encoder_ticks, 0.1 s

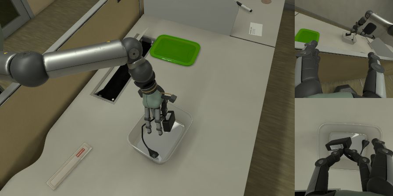R joints 109 44 -119 52 -72 3 -127, 695 -559 172, 26 -26 -93, -71 -70 0, 0, tips 0 -9 145, 23 77 145, 0 8 148, -23 82 144. L joints 64 76 -46 133 -34 11 -153, 503 105 376, 44 -85 -29, -78 -52 35, 126, tips 0 76 145, 23 -74 147, 0 -74 147, -23 -74 147. Torso joints 637. Camera 509 -964 910, 17 55 -81, 94 -33 -3
3283,2553,689,2636,1231,2084,604,0,0,-9,145,23,77,145,0,8,148,-23,82,144,2778,2907,1529,3563,1659,2170,306,126,0,76,145,23,-74,147,0,-74,147,-23,-74,147,637

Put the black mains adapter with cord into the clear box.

3248,2526,687,2573,1231,2129,583,0,0,7,137,23,78,145,0,-18,133,-23,82,144,2778,2908,1529,3563,1660,2170,306,126,0,76,145,23,-74,147,0,-74,147,-23,-74,147,637
